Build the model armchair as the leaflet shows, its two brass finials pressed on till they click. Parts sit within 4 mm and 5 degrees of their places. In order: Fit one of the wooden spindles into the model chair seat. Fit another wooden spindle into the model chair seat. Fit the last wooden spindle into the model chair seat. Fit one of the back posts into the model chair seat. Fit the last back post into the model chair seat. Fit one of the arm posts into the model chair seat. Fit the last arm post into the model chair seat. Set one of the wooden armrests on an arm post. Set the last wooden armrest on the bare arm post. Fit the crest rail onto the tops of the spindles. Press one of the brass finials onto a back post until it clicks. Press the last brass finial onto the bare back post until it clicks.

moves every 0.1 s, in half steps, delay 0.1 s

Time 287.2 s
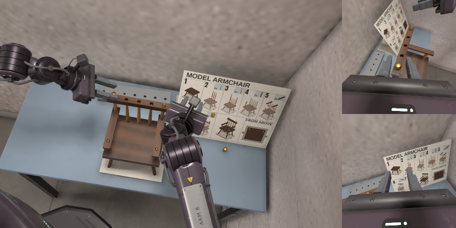C563 R538700356533552579592500461037e540676231 L477704363580559509512500401032e347674360

L497516498
L498506499
hold
L499498497502500501468
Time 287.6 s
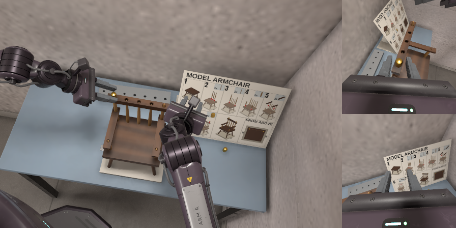C563 R538700356533552579592500461037e540676231 L476708363580559509512500401032e346675360

L499498497
hold
hold
hold
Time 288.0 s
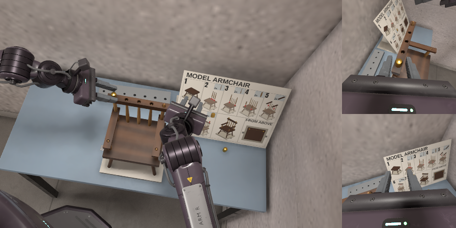C563 R538700356533552579592500461037e540676231 L476708363580560510512500401025e347675360

hold
L499498497
L499494497
L499492497
hold
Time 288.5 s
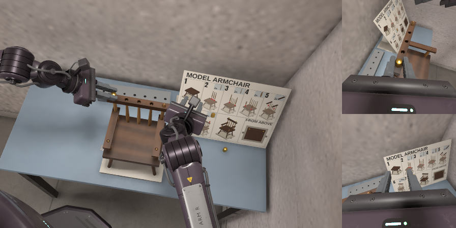C563 R538700356533552579592500461037e540676231 L476707363580560510512500401017e347675360

L499496497
hold
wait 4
L499496497
hold
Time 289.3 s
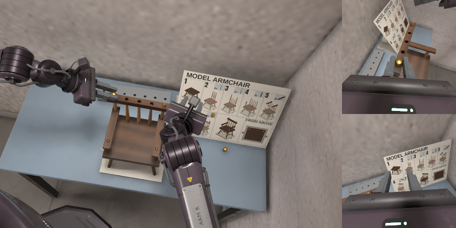C563 R538700356533552579592500461037e540676231 L476707363580560510512500401017e347675360

hold
hold
L499504497
L499508497498500499515
L497506498
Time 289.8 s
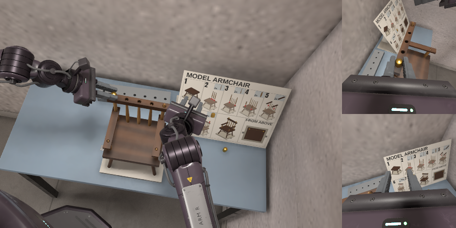C563 R538700356533552579592500461037e540676231 L477707362580560510512500401017e347675360

hold
hold
L499500497
hold
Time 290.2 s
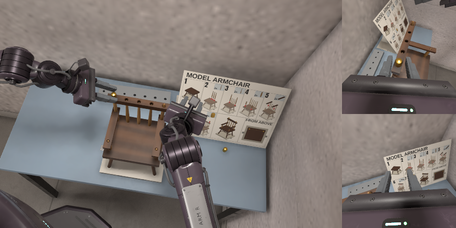C563 R538700356533552579592500461037e540676231 L476708362580560509512500401032e347675360

R501502498500500500505 L499496497
R512520495500502500500 L495480497
R526544491500504500500 L489462496
R538566489500506500500 L488456498
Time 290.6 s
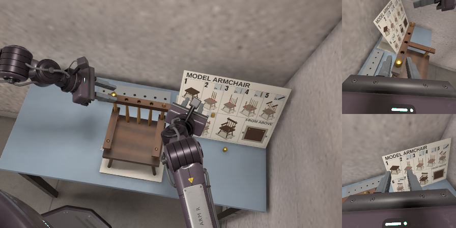C563 R540703356534552578592500460037e540677231 L476705362580560509512500401032e346675360

R548582488500508500500 L490462497
R553590488500508500500 L495478497
R554592487500510500500
R554590487500510500500
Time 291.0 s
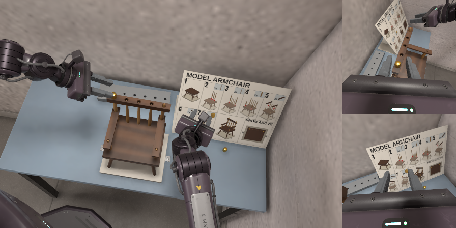C563 R550722354539552576589500455042e541685226 L474699362580560509512499401032e346673359

R552590486500508500500
R552590486500508500500e498524499
R551590487502508501500
R550590489502508501500
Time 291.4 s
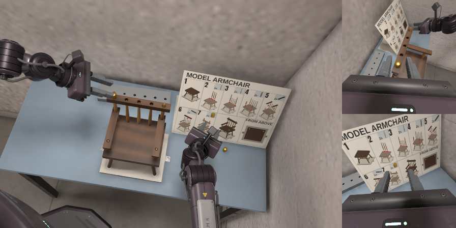C563 R563742351544553573586500449042e541691224 L474699362580560509512499401032e346673359

R551592487500510500500
R553590488500510500500
R551588487500508500500
R549586486500508500500
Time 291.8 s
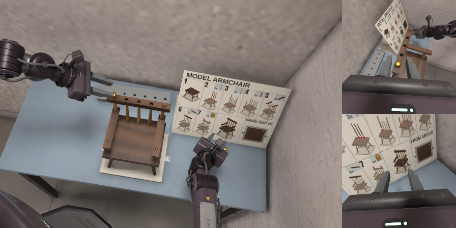C563 R574763349548553570582500443042e540698226 L474699362580560509512499401032e346673359

R546580487500508500500
R535564490500506500500
R525542493501504498500
R512518495
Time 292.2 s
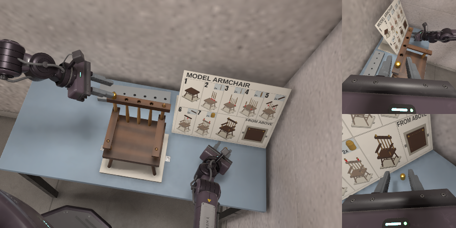C563 R584779347552553567579500439042e537706232 L474699362580560509512500401032e346673359

R502504497500502500500
hold
R498498499
R502500501
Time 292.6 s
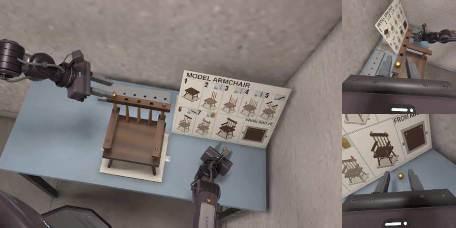C563 R585781347552553567578500438042e537707233 L474699362580560509512500401032e345673359

R510514510
R520528521
R519536520
R513536514
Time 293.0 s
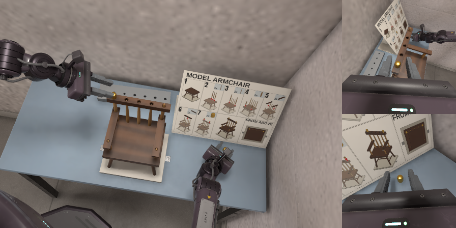C563 R588785350552553567579500438042e535709237 L474699362580560509512500401032e346673359

R508534509
R504530505
R500518500498500499500
hold
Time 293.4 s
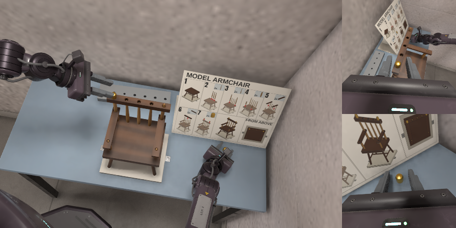C563 R590793352553553567578500438042e531714244 L474699362580560509512499401032e346673359

hold
R499496497500500500460
R499498497500500500460
R498500499500500500460
R498500499500500500462
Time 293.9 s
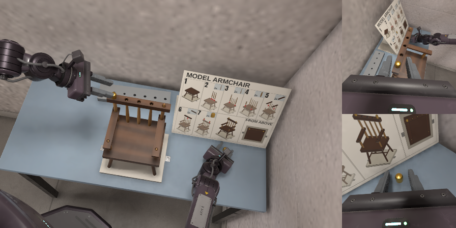C563 R590793352553553566579499438038e531715245 L474699362580560509512499401032e345673359

hold
hold
hold
hold
R497472498
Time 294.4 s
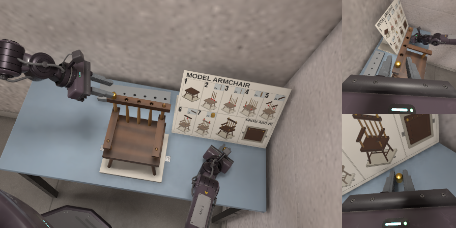C563 R590793352553553566579499438017e531715245 L474699362580560509512499401032e345673359

R492446498500498500500
R479428497502492501500e526456471
R464420495502484501500
R449412492500480500500
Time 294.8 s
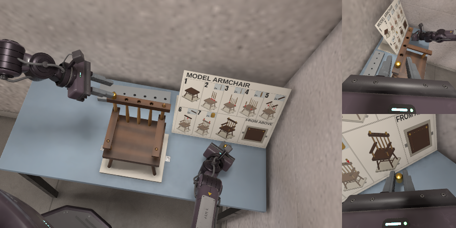C563 R588784352551553568580500440017e535709240 L474699362580560509512499401032e345673359

R440408491500478500500
R434406490501478498500
R432408489502478501500 L498498499
R429410487502478501500
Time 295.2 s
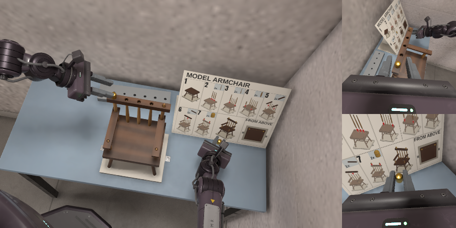C563 R576765350540553575588499453017e540698227 L474699362580560509512499401032e345673359

R429412487500478500500
R426412488500478500500
R424414489500478500500
R423414491500478500500
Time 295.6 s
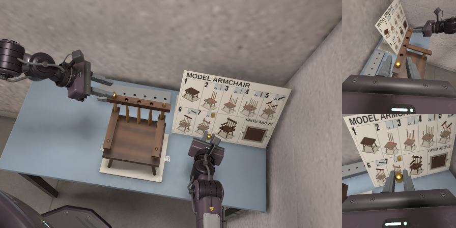C563 R558743347526553581595500470017e540691217 L474699362580560509512499401032e346673359

R422416492500478500500e499470486
R420418496499478502500e498472495
R418420499499478502500e499474502
R417422504500476500500e501476510
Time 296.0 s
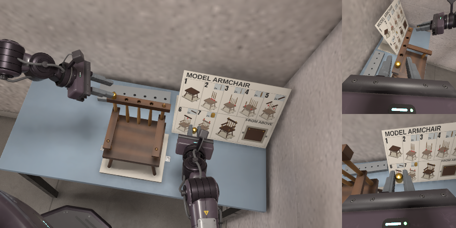C563 R541725346512553584599500486017e540685212 L474699362580560509512499401032e346673359

R416422510500476500500e502474522
R418426518500476500500e502472533
R424434521500478500500
R440448521499482502500
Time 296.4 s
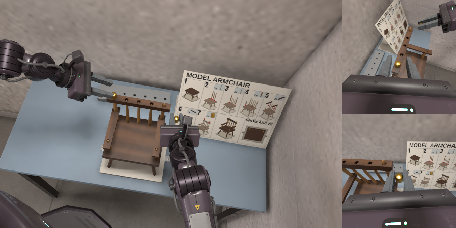C563 R523709349497553585600500504017e540679215 L474699362580560509512499401032e346673359

R459464516499486502500
R479478509
hold
hold
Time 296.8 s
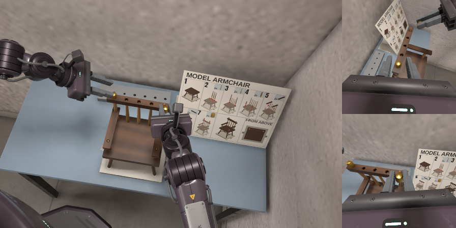C563 R516703352490553584599501512017e540676221 L474699362580560509512499401032e346673359

hold
R496500519501500498500
R495504536
R495510534
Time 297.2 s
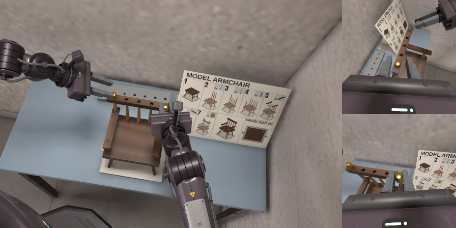C563 R515703355490553584599500512017e540676222 L474699362580560509512500401032e346673359

R498516520
R499518506
R499518497501500498515
R498512495
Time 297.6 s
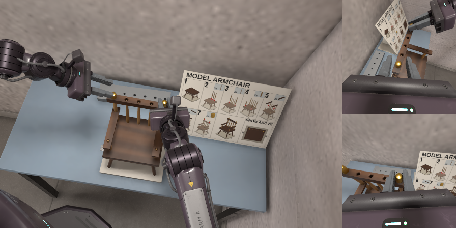C563 R515707359490553584599500512017e540677228 L474699362580560509512499401032e346673359

R499504497
hold
hold
hold
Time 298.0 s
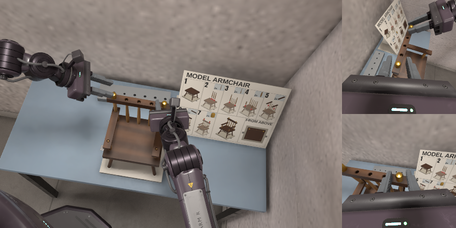C563 R515708359490553584599499512032e540677227 L474699362580560509512499401032e346673359

R499494497
R499474497
R499456497502500501474
R497464501512500502500
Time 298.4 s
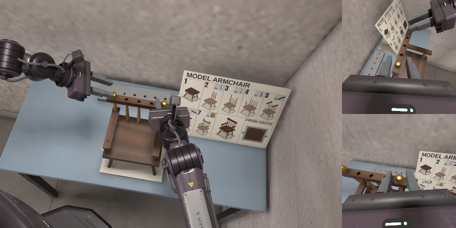C563 R515704359490553584599499512032e540676228 L474699362580560509512499401032e346673359

R499480502526500503500
R500492500530500503500
R500498500529500502500
R500506500521500503500
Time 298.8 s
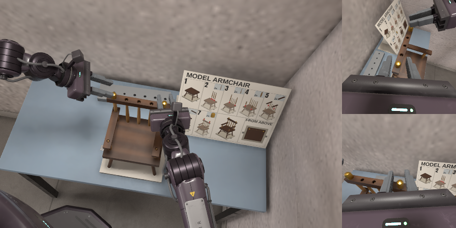C563 R515701359489540591599500512025e541680223 L474699362580560509512499401032e346673359

R499512497512500502500
R499516497
R497522498503500499500
R498526499
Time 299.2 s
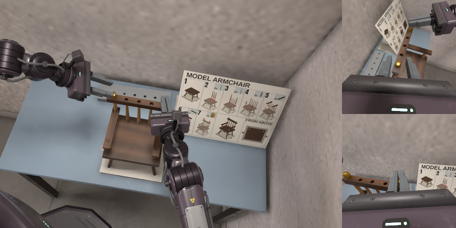C563 R515703360489529595599500512003e541685220 L474699362580560509512499401032e346673359

R499538497
R501546498e502506504
R501554498 Le503494499
R501566498
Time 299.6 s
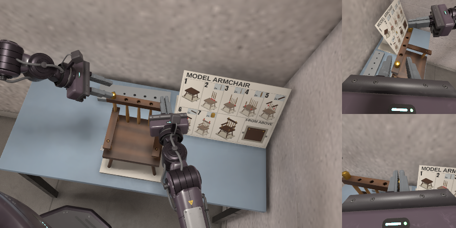C563 R515703360489525596599499511002e541686219 L474699362580559509512500401032e346673359

R502574497
R500576496
R502574497
R501556498
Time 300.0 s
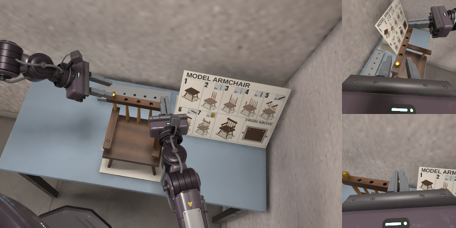C563 R515703360489521597599498511002e541687219 L473699362580559509512500401032e346672359

R501532498
R499508497481498501500
R499486497482498499529
R498478496478500499500
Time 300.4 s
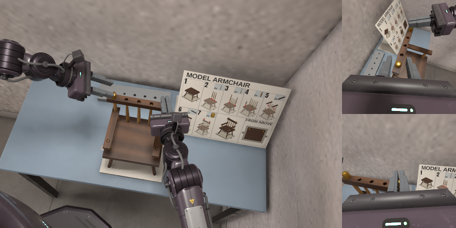C563 R515703360489528595599499512003e541685219 L474699363580560509512499401032e346673359

R495480493472500496500
R496492491471500495500
R497502494472500496500
R500514496480500498500
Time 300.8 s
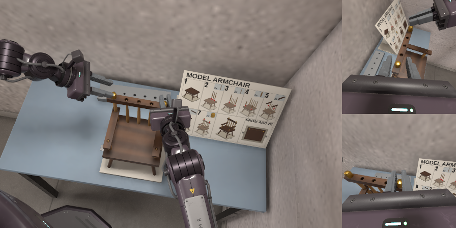C563 R515701359490547588599499512018e541678224 L474699362580560509512500401032e345672359

R500524496488500500500
R500528496
R499526497
R499516497
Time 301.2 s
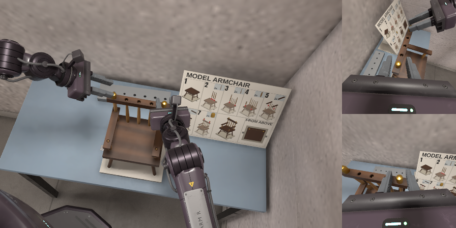C563 R515706359490553584599500512032e540676228 L474699362580560509512499401032e345672359

hold
hold
R498498499500502500468
hold
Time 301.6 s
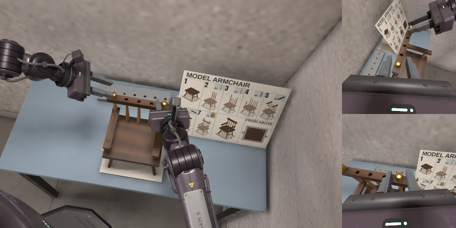C563 R515708359490553584599500512032e540677227 L474699362580560509512499401032e345672359

hold
hold
hold
R499500497
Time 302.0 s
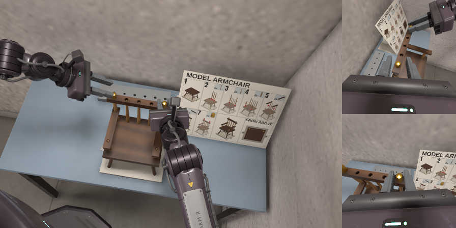C563 R515707359490553584599500512018e540677228 L474699362580560509512499401032e345672359

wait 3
R499496497
R499492497
hold
hold
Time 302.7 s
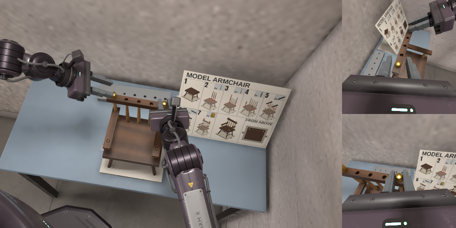C563 R515707359490553584599500511017e540677228 L474699362580560509512499401032e345672359

hold
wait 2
R498496499
hold
hold
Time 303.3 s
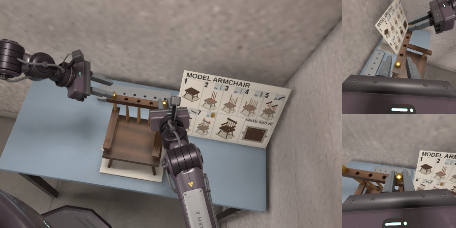C563 R515707359490553584599500511017e540677228 L474699362580560509512499401032e345672359

hold
R499504497
R499508497501498498515
R499506497
R499502497500500500500
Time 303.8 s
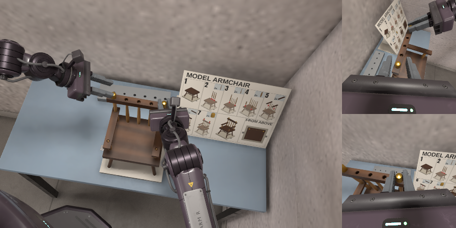C563 R515707359490553584599499512017e540677228 L474699362580560509512499401032e345672359

hold
hold
hold
R499494497
R499472490
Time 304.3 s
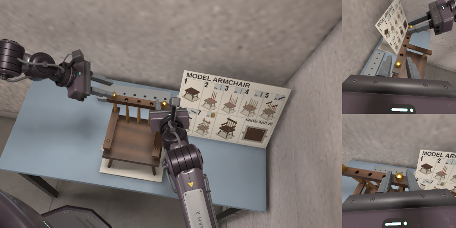C563 R515708359490553584599500512032e540677228 L474699362580560509512499401032e345672359

R500448479500500500528
R505434455
R509430432
R513438416e495486433
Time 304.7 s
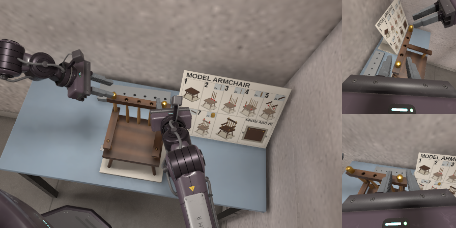C563 R516699354490553584599500512032e540675224 L474699362580560509512499401032e345672359

R517450413e491490426
R515466428
R511480449
R503492474
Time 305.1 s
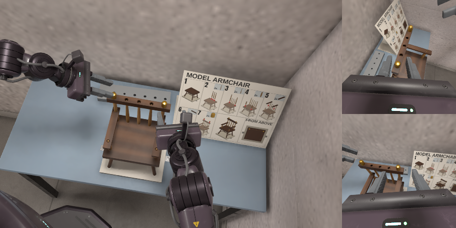C563 R519687337490553584599500512060e539673208 L474699362580560509512500401032e345672359

hold
R498498499
hold
L493494496502500501528
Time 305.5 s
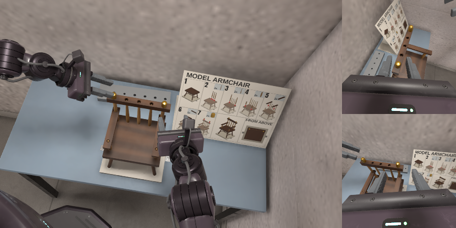C563 R520687334490553584599500512060e538673205 L474699362580560509512499401032e345672359

L473478494
L449460492
L428448489
L421440490
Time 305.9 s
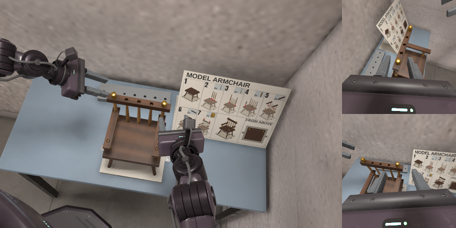C563 R520687334490553584599500512060e538673205 L469695361579560510512500401047e341672357

L427446491
L442458492
L468476496
hold
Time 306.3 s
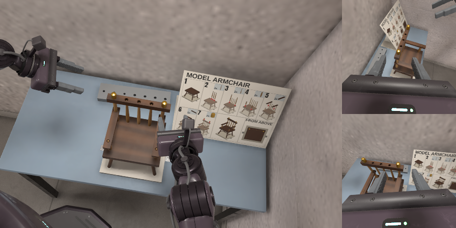C563 R520686334490553584599500512060e538673205 L453683360580560510512500401060e331674350

hold
hold
hold
L498498496
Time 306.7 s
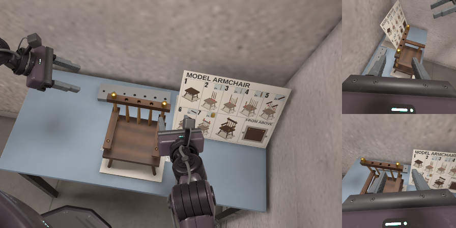C563 R520687334490553584599500512060e538673205 L452683360579560509512500401060e330674350

hold
hold
hold
hold
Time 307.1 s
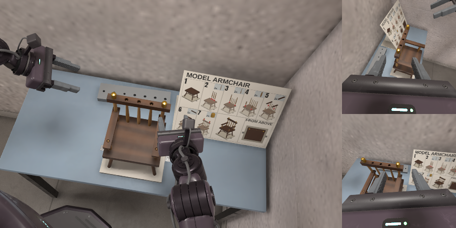C563 R520686334490553584599500512060e538673205 L452683360579560509512500401060e330675350

hold
hold
hold
hold
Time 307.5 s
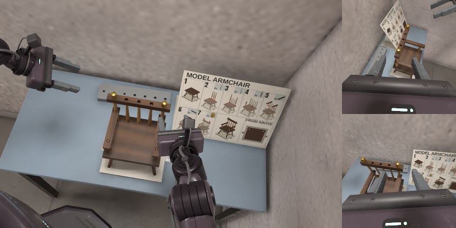C563 R520687334490553584599500512060e538673205 L452683360579560509512500401060e330675350

hold
hold
hold
hold
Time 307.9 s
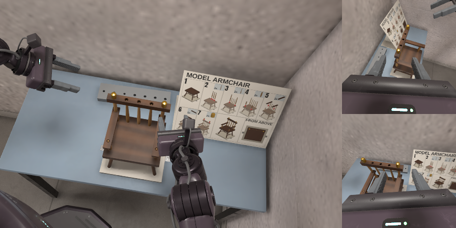C563 R520686334490553584599500512060e538673205 L452683360579560509512500401060e330675350

done
